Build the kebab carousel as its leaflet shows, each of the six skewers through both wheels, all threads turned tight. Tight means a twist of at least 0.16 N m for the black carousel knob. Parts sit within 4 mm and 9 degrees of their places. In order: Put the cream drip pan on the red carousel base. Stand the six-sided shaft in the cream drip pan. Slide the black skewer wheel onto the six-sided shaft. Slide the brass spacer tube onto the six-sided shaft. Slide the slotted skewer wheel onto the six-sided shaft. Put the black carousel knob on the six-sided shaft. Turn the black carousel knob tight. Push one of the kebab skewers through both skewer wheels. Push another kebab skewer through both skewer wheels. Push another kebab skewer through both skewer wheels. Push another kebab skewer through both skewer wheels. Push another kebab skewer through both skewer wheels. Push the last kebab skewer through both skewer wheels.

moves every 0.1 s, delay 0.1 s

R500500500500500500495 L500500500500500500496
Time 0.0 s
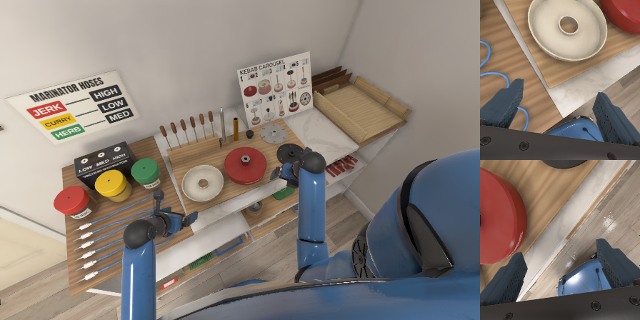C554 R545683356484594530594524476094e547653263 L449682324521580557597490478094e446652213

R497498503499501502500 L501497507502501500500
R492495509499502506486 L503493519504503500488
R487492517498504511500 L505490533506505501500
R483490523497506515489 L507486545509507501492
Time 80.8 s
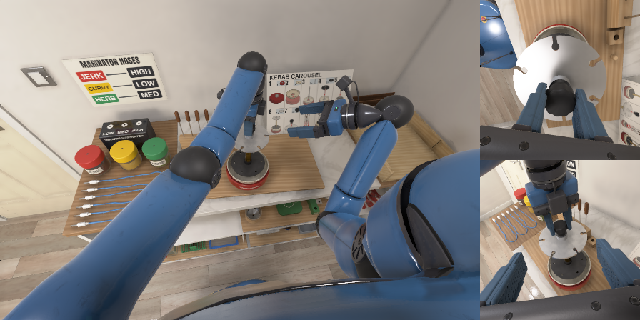C554 R542608363423549540546500589094e566643296 L510634379501600500535500594036e479587307

L500500501501555500500
L500500501501554500500
L500500500501554500500
L500500500501551500511
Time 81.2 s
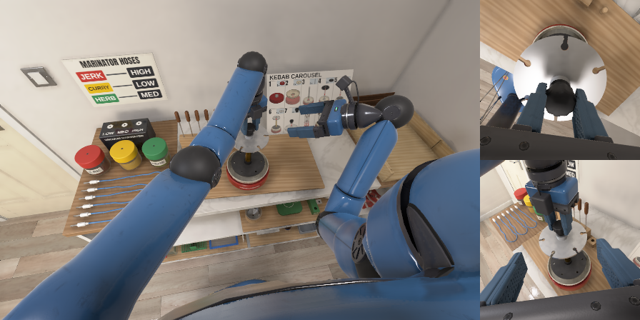C554 R542608363423549540546500589094e566643296 L510634379500600500593500537036e479586307

L501500501501532500500
L500500501501511500500
L500500500
L500500500500500500500
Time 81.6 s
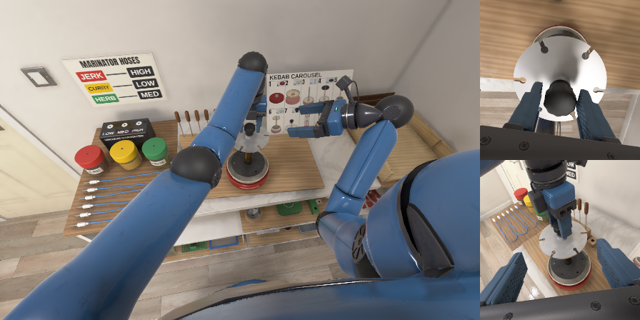C554 R542608363423549540546500589094e566643296 L510634380500600500600500499047e479587307

hold
hold
hold
L500499499500477500500
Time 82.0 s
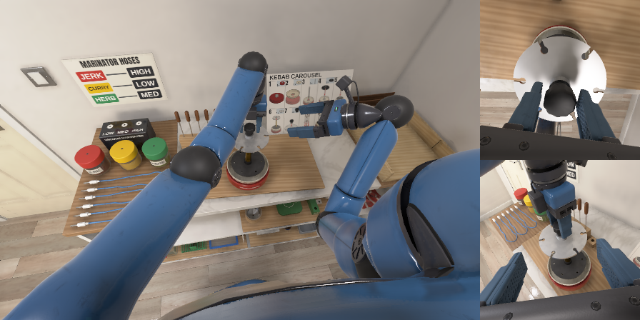C554 R542608363423549540546500589094e566643296 L510634380500600500600500499047e479586307

L500499499500454500500
L500500500500446500500
L500500500500445500500
L500499500500445500500
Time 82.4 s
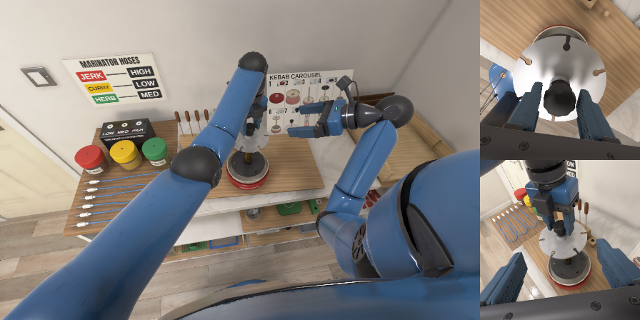C554 R542608363423549540546500589094e566643296 L510634380500600500586500551047e479587307

L500500499500445500500
L500500499500445500500
L500500500500445500500
L500499500500445499500
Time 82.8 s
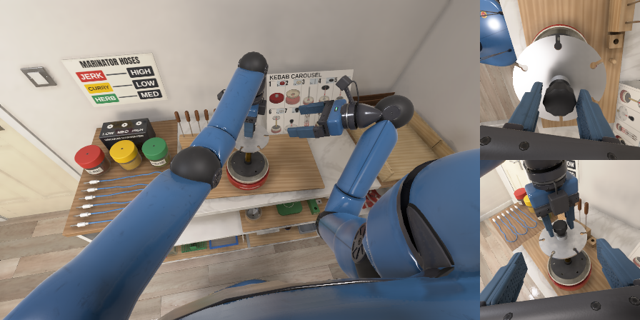C554 R542608363423549540546500589094e566643296 L510634379500600500519500598047e479587307

L500499500500445499500
L499500500500446500500
L500500500500446500500
L500500499500445500500
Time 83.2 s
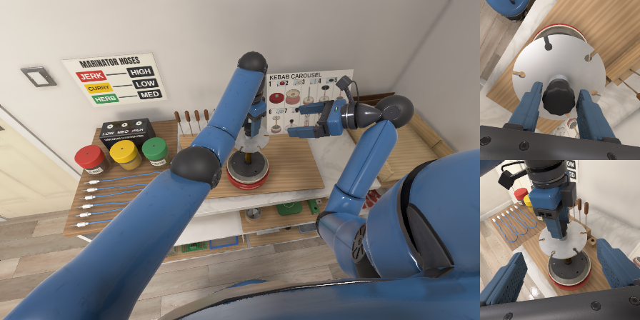C554 R542608363423549540546500589094e566643296 L510634380500600500440500580047e479587307

L500499499500445500500
L500499499500445500500
L500500500500445499500
L500500500500446499500
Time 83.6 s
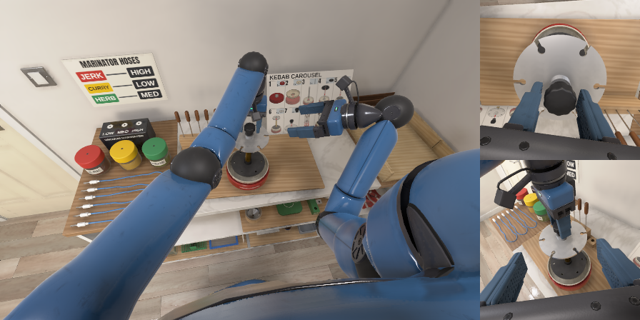C554 R542608363423549540546500589094e566643296 L510634380500600501400500498047e479587306

L499500500500446500500
L500499500500445500500
L500499500500445499500
L500500499500445499500
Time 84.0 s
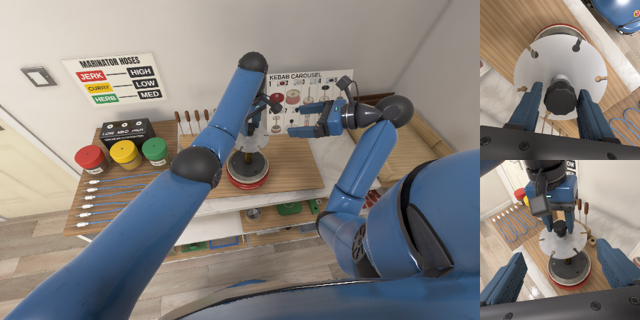C554 R542608363423549540546500589094e566643296 L510634380500600501434500425047e479587306

L500500499500445500500
L500499500500445500500
L500499500500446500480
L500500500500445499500
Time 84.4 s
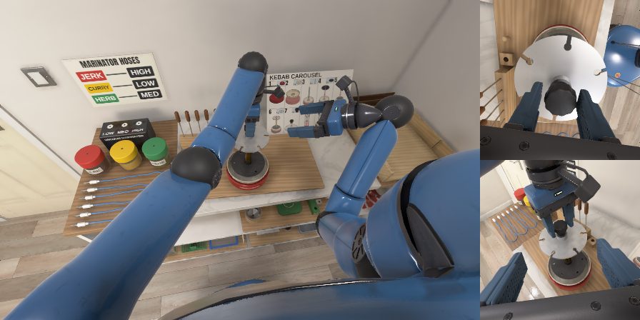C554 R542608363423549540546500589094e566643296 L510634380500600500512500401047e479587306

L500500500500449499500
L500500500500469500500
L500499499500489500500
hold
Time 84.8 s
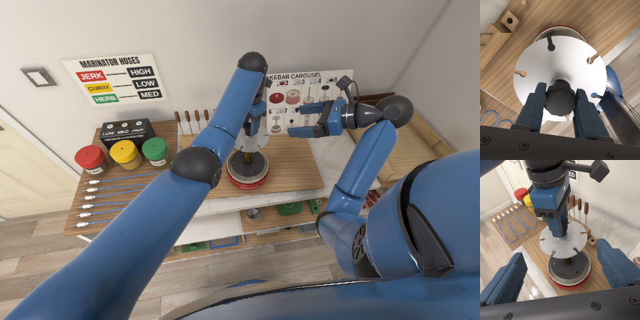C554 R542608363423549540546500589094e566643296 L510634380500600500565500424038e479587307

hold
hold
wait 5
L500498499500523500500
L500498499500547500500
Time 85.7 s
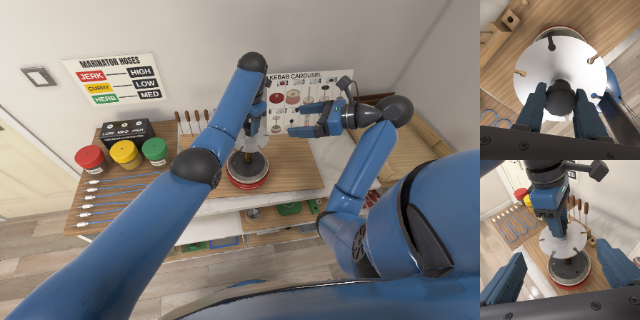C554 R542608363423549540546500589094e566643296 L510634379501600501566500424038e479588306

L500499500500555501500
L500499500500554501500
L500498499500555500500
L500498500500555500500
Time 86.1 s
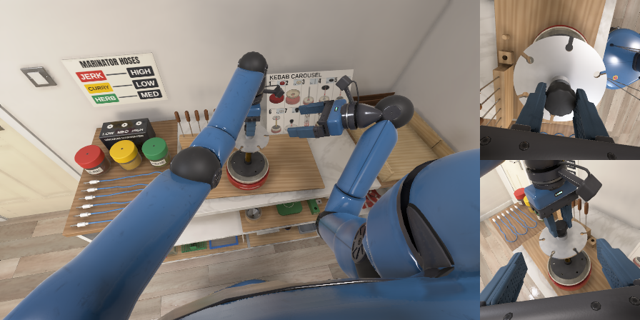C554 R542608363423549540546500589094e566643296 L510634379501600500495500400038e479587306

L500498500501555501500
L500498500501555500500
L500498500501555500500
L500498500501555500500
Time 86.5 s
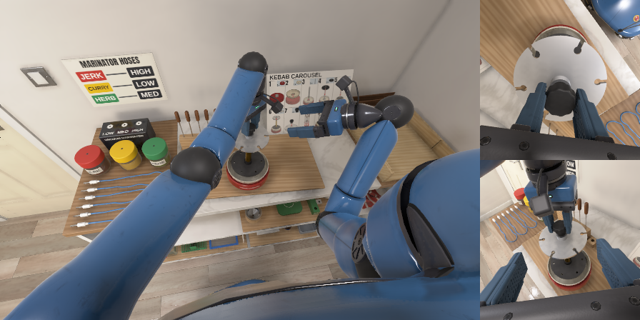C554 R542608363423549540546500589094e566643296 L510634379501600500422500437038e479587306

L500498500501555500500
L500498500501555500500
L500499500501555500500
L500499500501554500500
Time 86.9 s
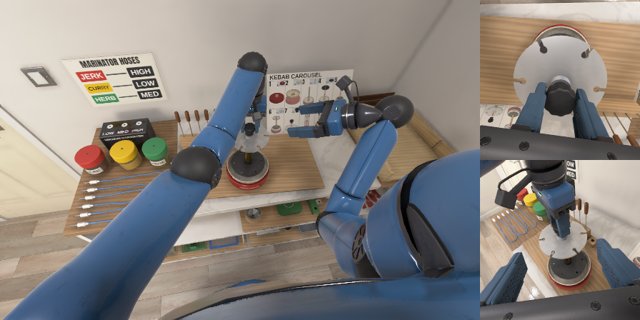C554 R542608363423549540546500589094e566643296 L510634379501600500401501515038e479587306

L500499500501555500500
L500499500501555500500
L500498500501555500500
L500498500501555500500
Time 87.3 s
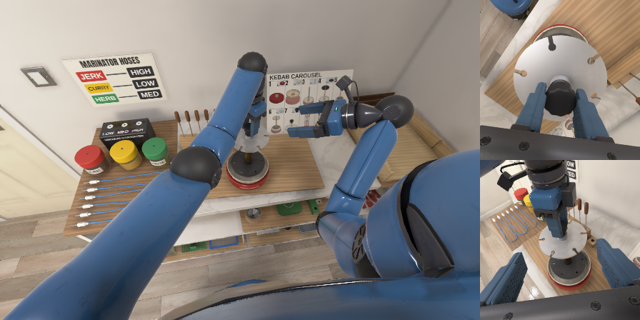C554 R542608363423549540546500589094e566643296 L510634379500600500445501583038e479587307

L500498500501555500500
L500498500501555500500
L500498500501555500500
L500498500501555500500
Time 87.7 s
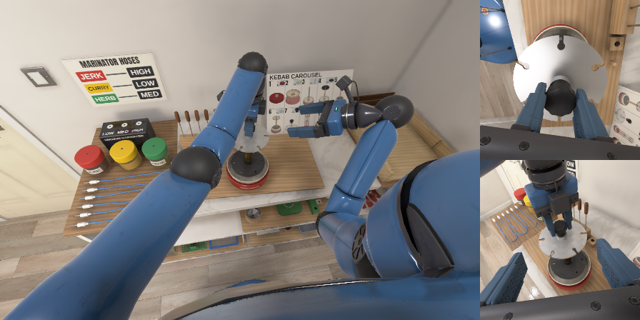C554 R542608363423549540546500589094e566643296 L510634379500600500525500597038e479587306

L500498500501555500500
L500498500501554500500
L500498500501554500500
L500499500501551499510
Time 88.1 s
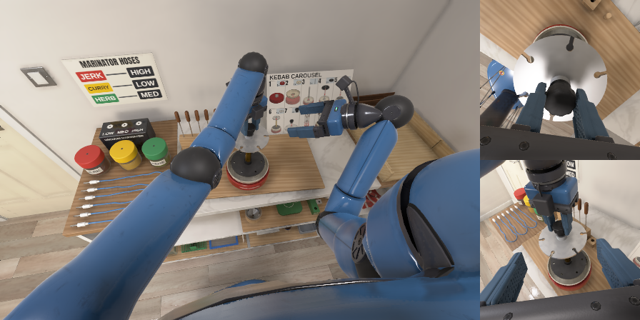C554 R542608363423549540546500589094e566643296 L510634379500600500589500546038e479587306

L500498500500532499500
L501498500500511500500
L501499500
hold
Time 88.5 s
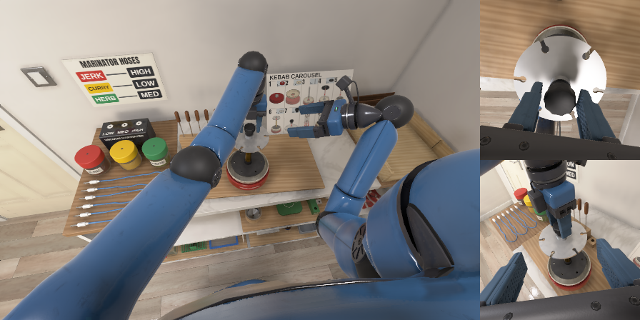C554 R542608363423549540546500589094e566643296 L510634380500600500600500499048e479586307

hold
hold
hold
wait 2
R500499499 L499500499
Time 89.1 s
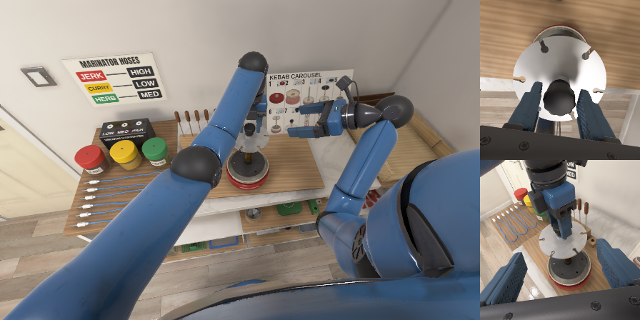C554 R542608363423549540546500589094e566643296 L510634379500600500600500499048e479587307

hold
L500500500
hold
hold
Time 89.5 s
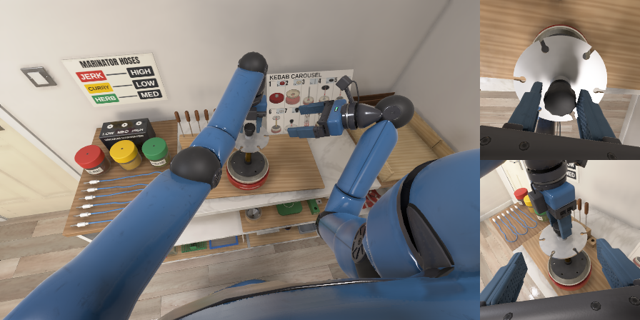C554 R542608363423549540546500589094e566643296 L510634379500600500600500499048e479587307

L500500500500477500500
L500500500500454500500
L500500499500446500500
L500499499500445500500
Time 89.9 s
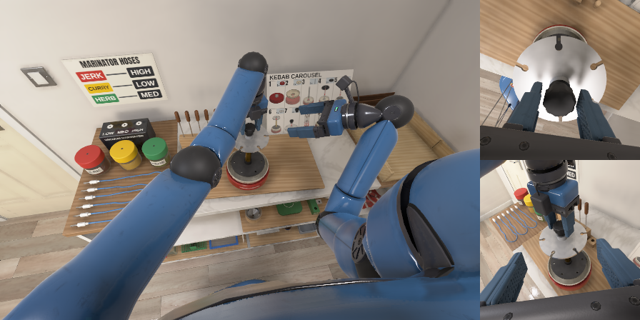C554 R542608363423549540546500589094e566643296 L510634380500600500590500543048e479586307

L500499500500445500500
L500499500500446500500
L500500499500446500500
L500500499500445500500
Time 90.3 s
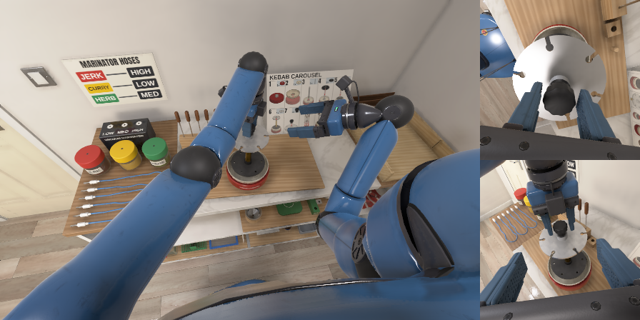C554 R542608363423549540546500589094e566643296 L510634380500600500529500596048e479586307

L500500500500445500500
L500500500500445500500
L499499500500445500500
L499499499500445500500
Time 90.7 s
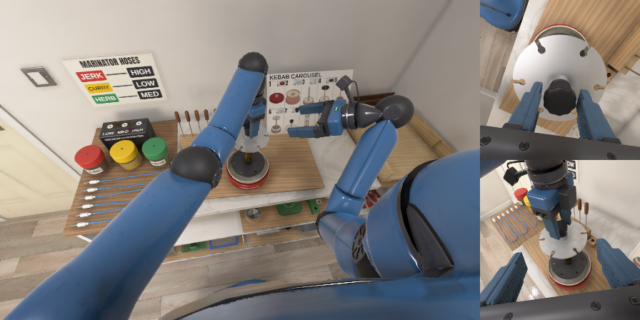C554 R542608363423549540546500589094e566643296 L510634380500600500458500591048e479587307

L500500500500445499500
L500500500500445499500
L500499500500446500500
L500500499500446500500
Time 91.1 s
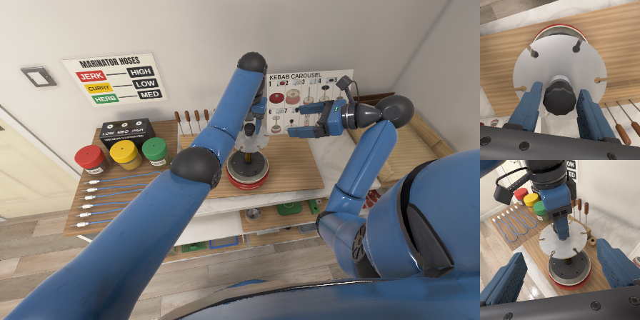C554 R542608363423549540546500589094e566643296 L510634380501600500402500519048e479587307

L500500499500445500500
L500500500500445500500
L500499500500445500500
L500499500500445499500
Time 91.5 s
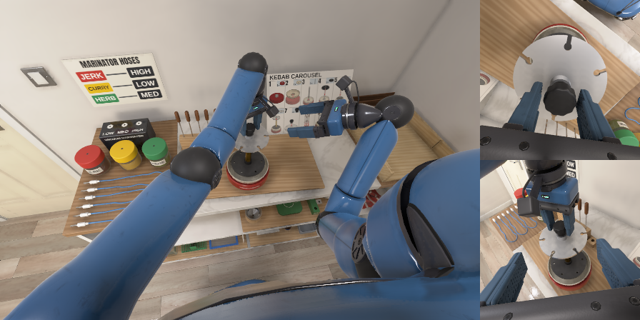C554 R542608363423549540546500589094e566643296 L510634380500600500420500440048e479587306

L500499500500446499500
L500500499500446500500
L500500499500445500500
L500500500500445500480
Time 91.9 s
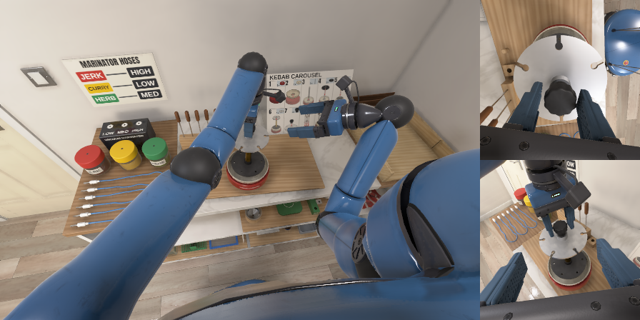C554 R542608363423549540546500589094e566643296 L510634379500600500480500402048e479587306

L500499500500445500500
L500499500500449500500
L500500500500468500500
hold
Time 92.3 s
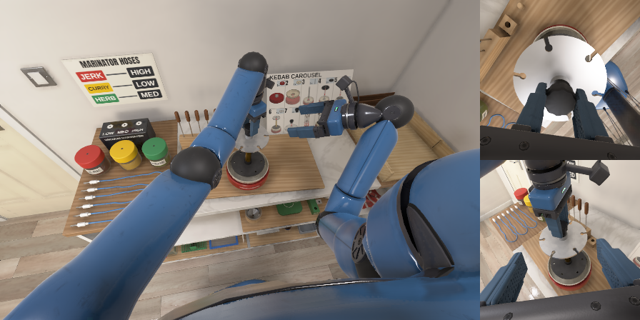C554 R542608363423549540546500589094e566643296 L510634380500600500562500422037e479587306

hold
hold
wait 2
L500500499500523500500
L500500499500546500500
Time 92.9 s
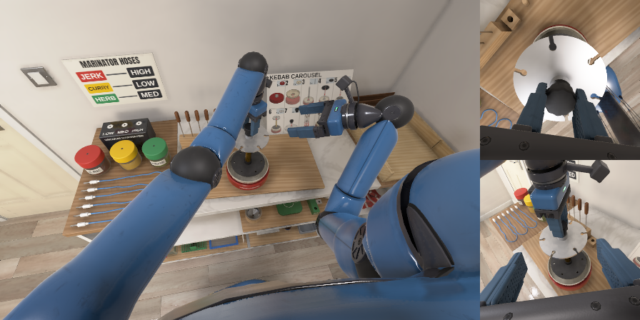C554 R542608363423549540546500589094e566643296 L510634380500600500565500424036e479587307

L500500500500554500500
L500500500500554500500
L500500500500554500500
L500500500500554500500
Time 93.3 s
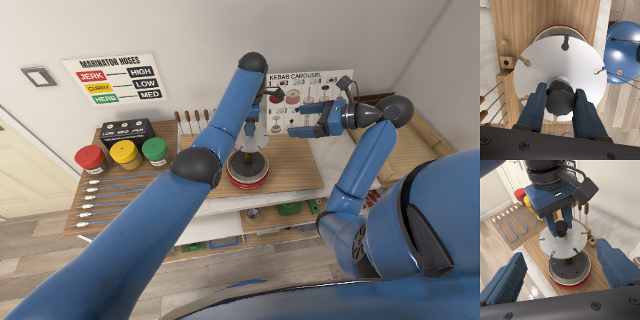C554 R542608363423549540546500589094e566643296 L510634379500600500496500400036e479587307

L500500500500554500500
L499500500500554500500
L499500500500555500500
L500500500501555500500
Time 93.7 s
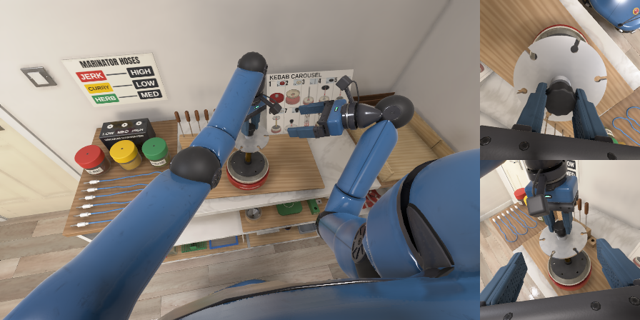C554 R542608363423549540546500589094e566643296 L510634380501600500424500435036e479587307

L500500500501554501500
L500500500501554501500
L500500500501554500500
L500500500501553500500
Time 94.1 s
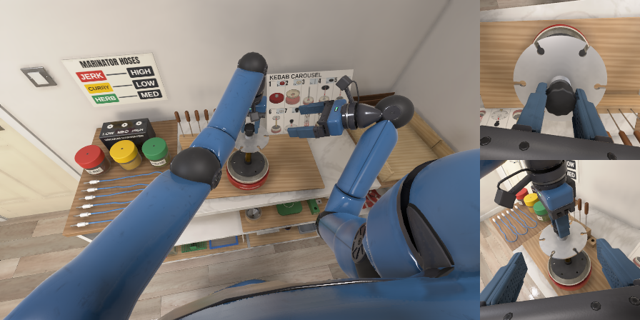C554 R542608363423549540546500589094e566643296 L510634379501600500403501523036e479587307

L500500501501545501500
L500500501501536500500
L500500500501529500500
L500500500501524500500
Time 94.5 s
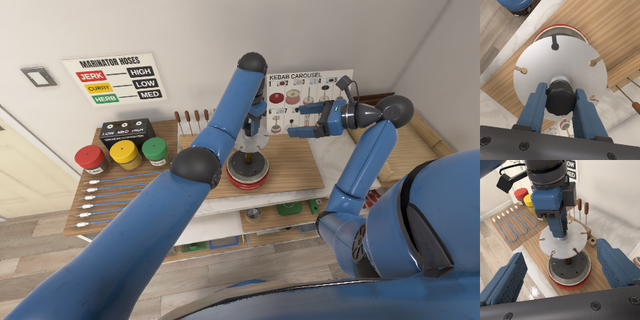C554 R542608363423549540546500589094e566643296 L510634379501600500431501572036e479587307

L500500501501521500500
L500500501501520500500
L500500500501519500500
L500500500501518500500
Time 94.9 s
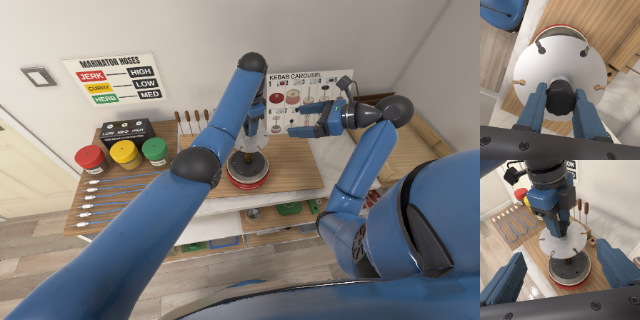C554 R542608363423549540546500589094e566643296 L510634379501600500462500593036e479587307

L500500501501518500500
L500500501501518500500
L500500500501514500500
L500500500500498500500
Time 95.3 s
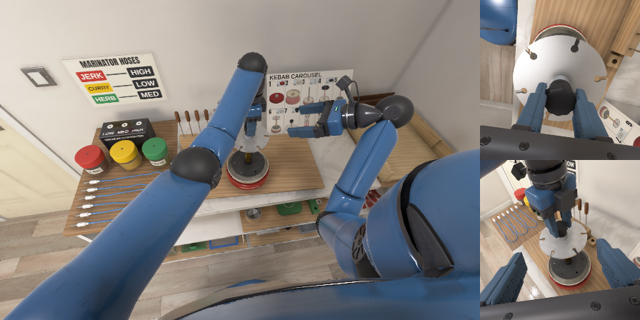C554 R542608363423549540546500589094e566643296 L510634379501600500486500599037e479587307

hold
hold
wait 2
L500500499500499500500
L500500499500497500500
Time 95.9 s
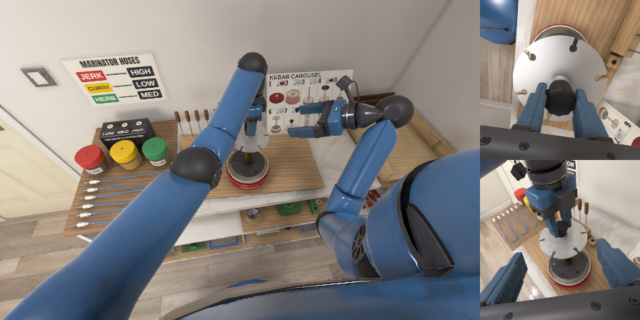C554 R542608363423549540546500589094e566643296 L510634379500600500482500598037e479587307

hold
hold
L500500500499500500515
hold
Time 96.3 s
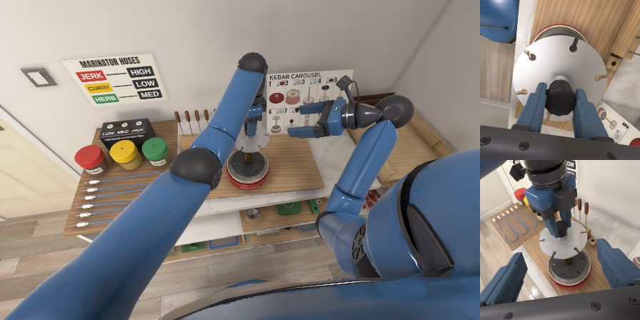C554 R542608363423549540546500589094e566643296 L510634379500600500479500598037e479588306

hold
hold
L499499499500496500500
L499499499500477500500
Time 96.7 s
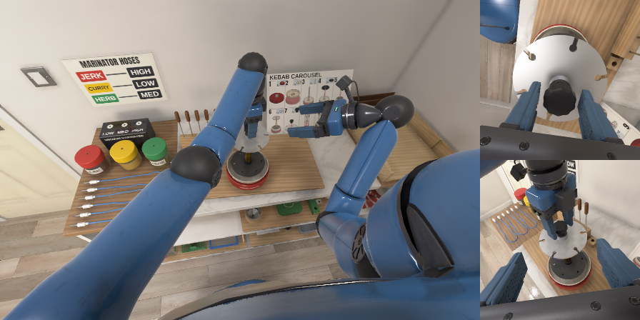C554 R542608363423549540546500589094e566643296 L510635379500600500480501598052e479586307

L500500500500456500500
L500499500500447500500
L500499500500446500500
L500500500500445500500
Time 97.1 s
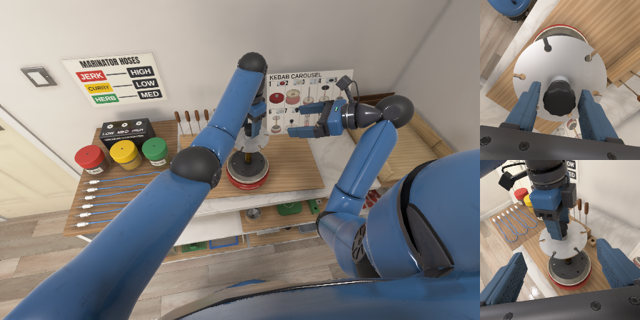C554 R542608363423549540546500589094e566643296 L510634379500600500431500573052e479587307

L500500500500445500500
L500500499500445500500
L500499499500445500500
L500499500500446500500
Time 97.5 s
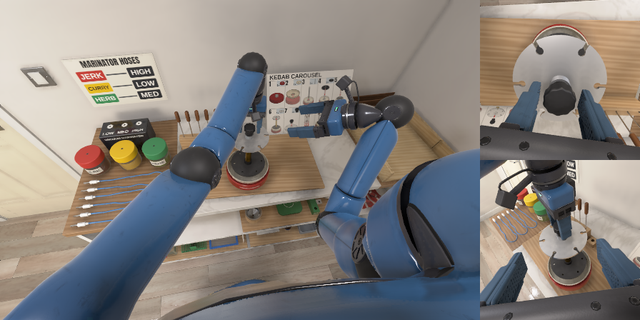C554 R542608363423549540546500589094e566643296 L510635379500600500400500508052e479587306

L500499500500446500500
L500500500500446500500
L500500500500445500500
L500500500500445500500
